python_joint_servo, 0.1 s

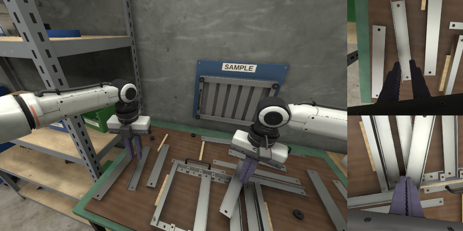R joints 94 75 -94 122 90 -90 -81, 370 -333 88, 0 -1 -100, 79 62 0, 1. L joints 100 2 -105 56 107 -84 31, 555 11 107, -1 0 -100, -35 -94 0, 19. Torso joints 399. Base. Camera 157 -25 511, 82 -24 -52, -28 -96 0
right.servo_j([1.644, 1.310, -1.641, 2.126, 1.578, -1.565, -1.420])
right.gripper.move(0.001)
left.servo_j([1.750, 0.035, -1.840, 0.980, 1.871, -1.463, 0.546])
left.gripper.move(0.019)
torso.move(0.399)
base.move(0.000, 0.000, 0.000)

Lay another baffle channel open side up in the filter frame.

right.servo_j([1.623, 1.196, -1.619, 2.202, 1.589, -1.559, -1.457])
right.gripper.move(0.000)
